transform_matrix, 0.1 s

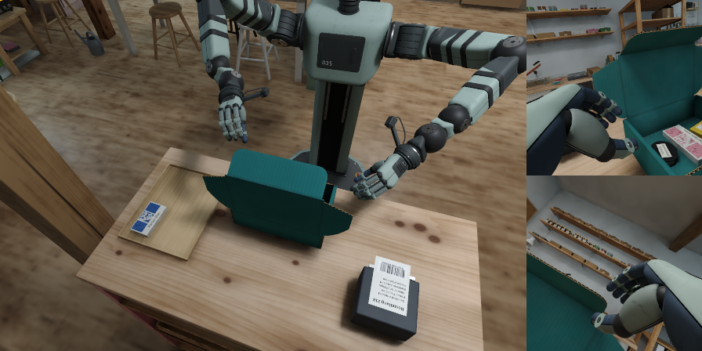R 638 -149 262, 72 47 -51, 57 1 82, 33, tips 12 17 104, 17 62 105, 3 63 105, -11 63 102. L 616 131 150, 21 -73 -65, -94 3 -34, 35, tips 13 -15 105, 18 -63 106, 4 -62 105, -11 -62 103. Base. Camera 1118 90 773, -58 -24 -78, -31 95 -5
right matrix: -0.395 0.570 0.721 0.638 0.880 0.011 0.474 -0.149 0.263 0.822 -0.506 0.262; gripper: 0.033; thumb: 0.012 0.017 0.104; index: 0.017 0.062 0.105; middle: 0.003 0.063 0.105; ring: -0.011 0.063 0.102
left matrix: -0.269 -0.941 0.208 0.616 -0.679 0.032 -0.733 0.131 0.683 -0.338 -0.648 0.150; gripper: 0.035; thumb: 0.013 -0.015 0.105; index: 0.018 -0.063 0.106; middle: 0.004 -0.062 0.105; ring: -0.011 -0.062 0.103
base: 0.000 0.000 0.000

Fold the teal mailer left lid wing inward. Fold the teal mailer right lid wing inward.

right matrix: -0.392 0.668 0.633 0.635 0.834 -0.032 0.550 -0.183 0.388 0.744 -0.545 0.254; thumb: 0.013 0.017 0.104; middle: 0.003 0.062 0.105
left matrix: -0.270 -0.937 0.221 0.648 -0.629 -0.001 -0.777 0.161 0.729 -0.349 -0.589 0.168; gripper: 0.034; thumb: 0.013 -0.016 0.105; ring: -0.011 -0.063 0.103
